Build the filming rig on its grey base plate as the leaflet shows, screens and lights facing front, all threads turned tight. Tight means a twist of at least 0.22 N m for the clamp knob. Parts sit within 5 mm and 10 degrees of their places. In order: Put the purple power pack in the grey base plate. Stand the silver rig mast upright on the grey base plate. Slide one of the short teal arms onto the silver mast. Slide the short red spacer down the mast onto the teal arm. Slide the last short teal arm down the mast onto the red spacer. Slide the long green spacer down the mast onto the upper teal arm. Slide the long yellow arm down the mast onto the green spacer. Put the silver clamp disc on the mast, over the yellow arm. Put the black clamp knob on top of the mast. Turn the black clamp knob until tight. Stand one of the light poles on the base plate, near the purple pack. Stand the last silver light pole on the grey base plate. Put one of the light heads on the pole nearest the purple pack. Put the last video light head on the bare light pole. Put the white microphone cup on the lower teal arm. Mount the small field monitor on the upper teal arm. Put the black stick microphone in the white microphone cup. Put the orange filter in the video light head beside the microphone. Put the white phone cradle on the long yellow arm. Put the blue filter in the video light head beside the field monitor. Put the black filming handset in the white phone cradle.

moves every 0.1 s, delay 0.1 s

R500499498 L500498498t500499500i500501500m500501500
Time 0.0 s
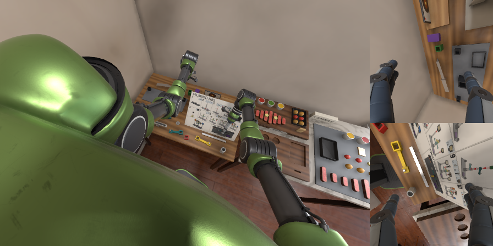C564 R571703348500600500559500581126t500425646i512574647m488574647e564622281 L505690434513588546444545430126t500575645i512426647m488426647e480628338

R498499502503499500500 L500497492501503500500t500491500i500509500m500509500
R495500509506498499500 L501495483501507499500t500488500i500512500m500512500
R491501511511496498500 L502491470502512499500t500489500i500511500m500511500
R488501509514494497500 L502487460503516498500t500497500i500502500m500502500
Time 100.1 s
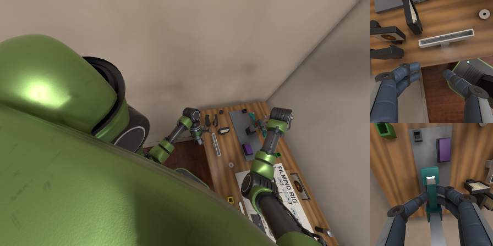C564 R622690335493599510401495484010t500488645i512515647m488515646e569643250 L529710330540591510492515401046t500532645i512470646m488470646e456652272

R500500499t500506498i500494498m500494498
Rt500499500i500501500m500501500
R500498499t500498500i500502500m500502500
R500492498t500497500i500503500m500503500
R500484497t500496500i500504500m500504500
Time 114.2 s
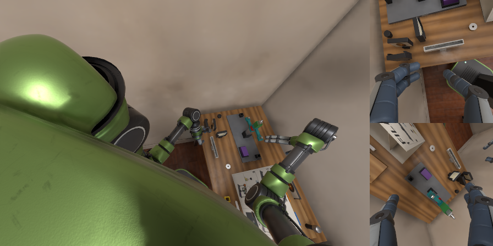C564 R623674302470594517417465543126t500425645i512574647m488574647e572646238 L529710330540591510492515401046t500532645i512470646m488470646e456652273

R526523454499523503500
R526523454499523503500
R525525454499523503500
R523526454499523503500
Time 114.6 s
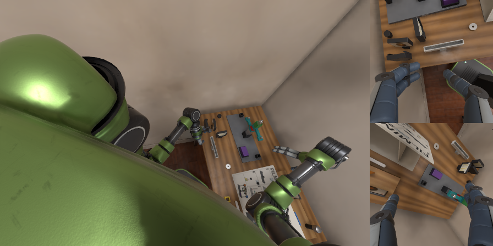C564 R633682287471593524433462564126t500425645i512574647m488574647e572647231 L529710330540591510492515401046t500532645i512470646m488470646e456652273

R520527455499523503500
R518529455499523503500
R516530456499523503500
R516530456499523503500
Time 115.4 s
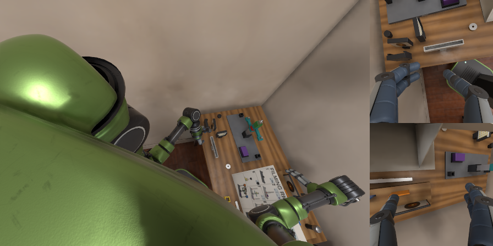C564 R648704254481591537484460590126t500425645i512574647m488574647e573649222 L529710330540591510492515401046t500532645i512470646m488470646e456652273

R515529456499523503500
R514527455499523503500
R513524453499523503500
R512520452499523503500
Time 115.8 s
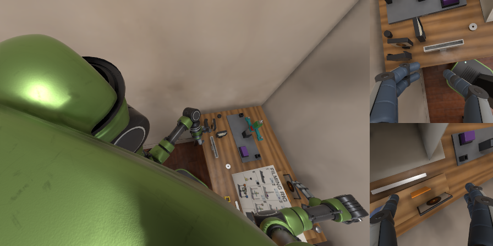C564 R653714239488590541511460591126t500425645i512574647m488574647e577648218 L529710330540591510492515401046t500532645i512470646m488470646e455652273

R511516452499522503500
R510514453499521503500
R508515458499519503500
R506517465499516502500
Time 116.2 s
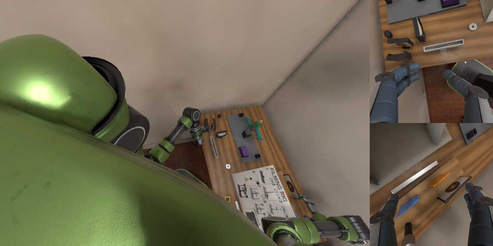C564 R658721223496590543537462585126t500425645i512574647m488574647e582646214 L529710330540591510492515401046t500532645i512470646m488470646e455652273

R503517477499511501500
R501516486499506501500
R500511493
R500506496500501500500
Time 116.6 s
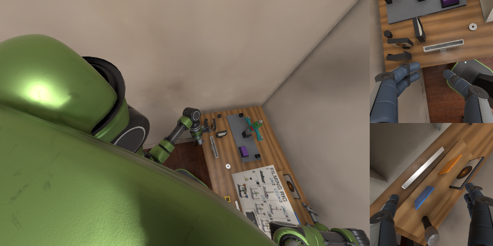C564 R659726214500590543550463579126t500425645i512574647m488574647e586645211 L529710330540591510492515401046t500532645i512470646m488470646e455652273

hold
hold
hold
hold
hold
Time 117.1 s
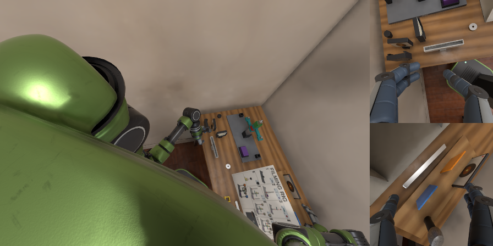C564 R660729212500591543551463578126t500425645i512574647m488574647e587644210 L529710330540591510492515401046t500532645i512470646m488470646e455652273

hold
hold
R498499501
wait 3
R498519501
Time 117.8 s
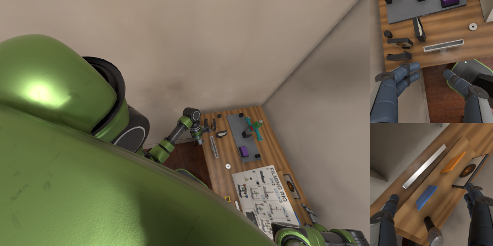C564 R660729213500591543551463578126t500425645i512574647m488574647e587644210 L529710330540591510492515401046t500532645i512470646m488470646e455652273

R498536503499501500500
R498540503
R499531501
R499519500500500499500
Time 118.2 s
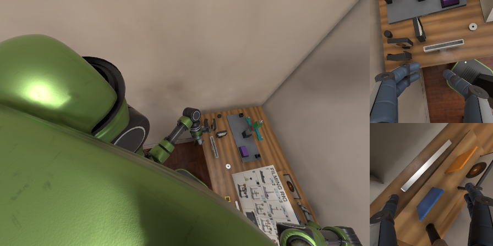C564 R659738214500591542552464578126t500425645i512574647m488574647e592642210 L529710330540591510492515401046t500532645i512470646m488470646e456652273

R498511502
R497504505
R496501509
R496500514
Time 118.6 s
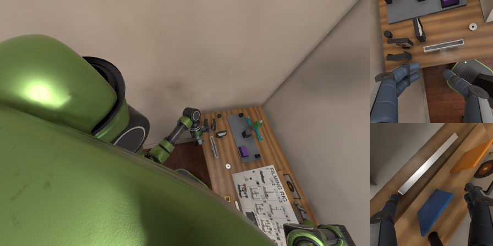C564 R659744214501591542551463578126t500425645i512574647m488574647e595640210 L529710330540591510492515401046t500532645i512470646m488470646e455652273

R496499518
R496499523
R495499526
R494499529
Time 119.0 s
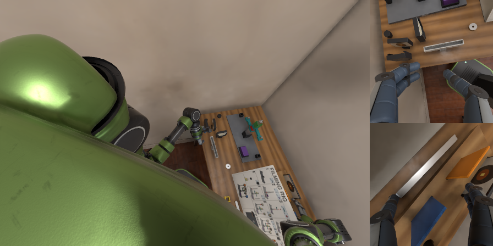C564 R658744219501591542551464578126t500425645i512574647m488574647e593641213 L529710330540591510492515401046t500532645i512470646m488470646e455652273

R493499530
R493499530
R494499530
R494499529499500500500
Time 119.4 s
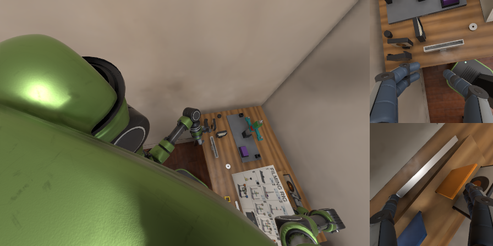C564 R657744230501591542551464578126t500425645i512574647m488574647e591642216 L529710330540591510492515401046t500532645i512470646m488470646e455652273

R495500526498500500500
R496500518
R497500510499500500500
R498499504
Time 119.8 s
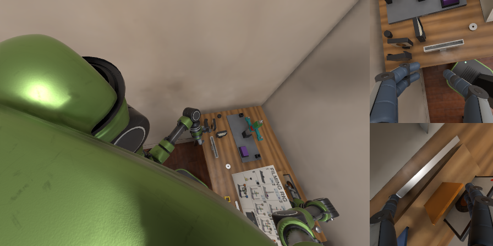C564 R655744239501592540551465579126t500425645i512574647m488574647e590642220 L529710330540591510492515401046t500532645i512470646m488470646e455652273

hold
hold
hold
hold
R497499503499500500500
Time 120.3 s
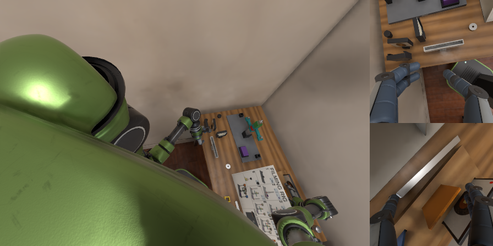C564 R655744240501592540551466579126t500425645i512574647m488574647e590642220 L529710330540591510492515401046t500532645i512470646m488470646e455652273

R494499506
R491500508498500500500
R489500509
R489500510
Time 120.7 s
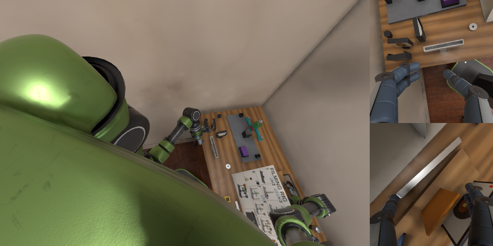C564 R653744242501592538551467579126t500425645i512574647m488574647e589643221 L529710330540591510492515401046t500532645i512470646m488470646e455652273

R490499511499500500500
R491499511
R492499511
R493499513
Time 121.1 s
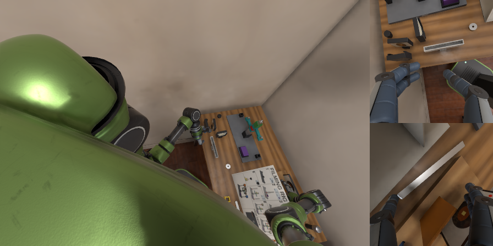C564 R650744246501593537551468580126t500425645i512574647m488574647e586644222 L529710330540591510492515401046t500532645i512470646m488470646e455652273

R495499515
R495499517
R496499518
R497499514501500500500
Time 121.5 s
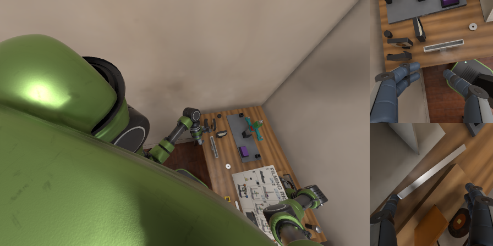C564 R649744251501593537551468580126t500425645i512574647m488574647e585644224 L529710330540591510492515401046t500532645i512470646m488470646e455652273

R498499510
R498499505
hold
hold
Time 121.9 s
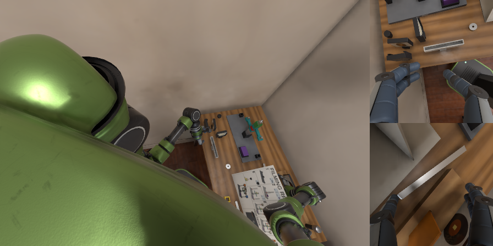C564 R648744255500593538551468579126t500425645i512574647m488574647e585644225 L529710330540591510492515401046t500532645i512470646m488470646e455652273

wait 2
R497499502
R495499505501500499500
R494498507
R494498509502500500500
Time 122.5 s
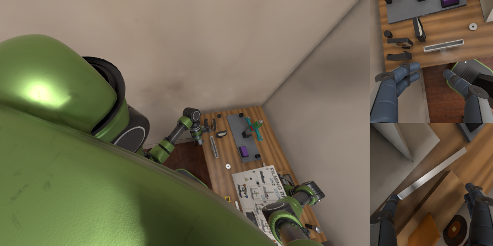C564 R647744256501592538551467579126t500425645i512574647m488574647e585644225 L529710330540591510492515401046t500532645i512470646m488470646e455652273

R496498510
R497498511502500500500
R497498512502500499500
R497498511502500498500
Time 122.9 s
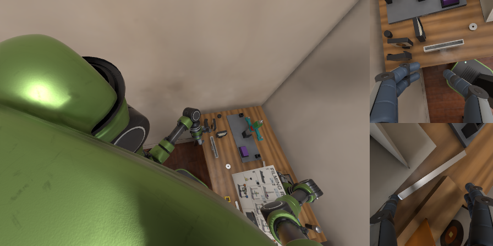C564 R646744259501592540551465579126t500425645i512574647m488574647e584645226 L529710330540591510492515401046t500532645i512470646m488470646e456652273

R497498510501501497500
R498498508501501497500
R498498507
R499498506501500498500
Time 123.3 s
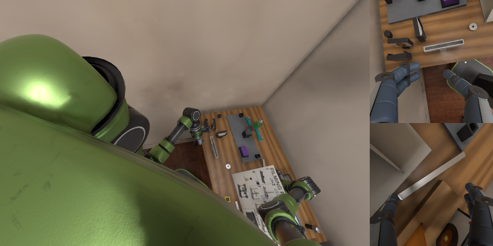C564 R646744263503591541551463578126t500425645i512574647m488574647e582645226 L529710330540591510492515401046t500532645i512470646m488470646e455652273

hold
R499499502
hold
hold
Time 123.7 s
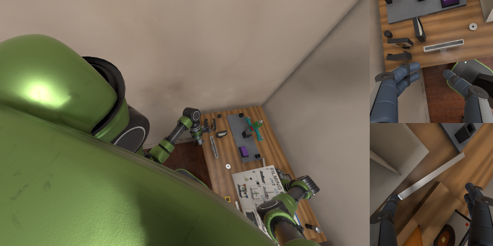C564 R646743264505591541550462578126t500425645i512574647m488574647e581646226 L529710330540591510492515401046t500532645i512470646m488470646e455652273

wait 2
R500499504500500499500
R500499509
R501499515500501498500
R501499520
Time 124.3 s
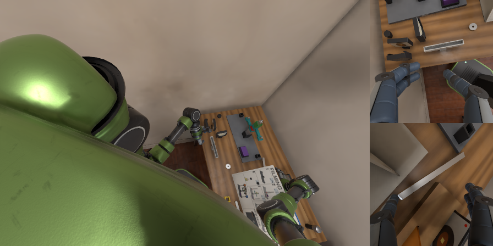C564 R646743266506591541550462578126t500425645i512574647m488574647e581646227 L529710330540591510492515401046t500532645i512470646m488470646e456652273

R502499524500501498500
R503498527
R504498527
R503499525
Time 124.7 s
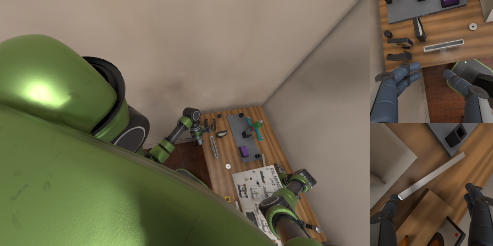C564 R647743273508591541550461577126t500425645i512574647m488574647e583644231 L529710330540591510492515401046t500532645i512470646m488470646e456652273

R503499522
R502499518
R501498513
R500499508
